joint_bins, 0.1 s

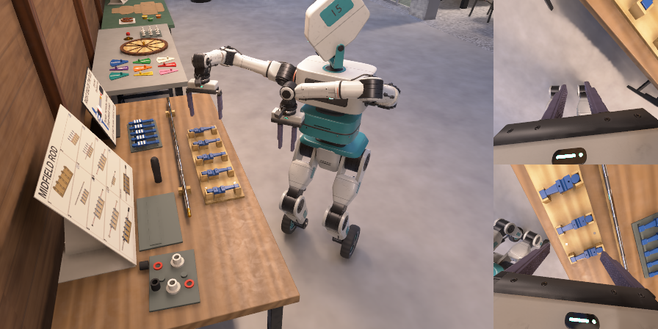R joints 140 77 -124 95 -78 105 0, 394 -477 155, -1 1 -100, 28 -96 -1, 128. L joints 118 1 -103 90 -62 79 90, 381 -65 105, 0 0 -100, 12 -99 0, 44. Torso joints 288. Base. Camera 1617 512 994, -69 -43 -59, -52 85 -2

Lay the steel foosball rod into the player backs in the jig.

119 123 128 109 128 120 99 175 128 128 128 128 128 128 128 88 128 128 128 128
